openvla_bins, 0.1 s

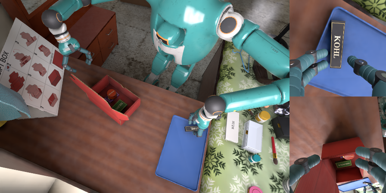R -314 -148 815, 23 68 70, 73 -59 33, 60, tips 0 -39 138, 12 38 139, -12 38 139. L 240 151 806, -8 51 86, 6 86 -51, 34, tips 0 26 145, 12 -26 147, -12 -25 146. Base. Camera 796, 6 -51 -86

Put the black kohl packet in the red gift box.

128 128 128 128 128 128 121 128 128 128 128 128 128 128 128 128 129 129 131 128 128 128 70 128 128 128 128 128 128 128 128 128 128 128 128
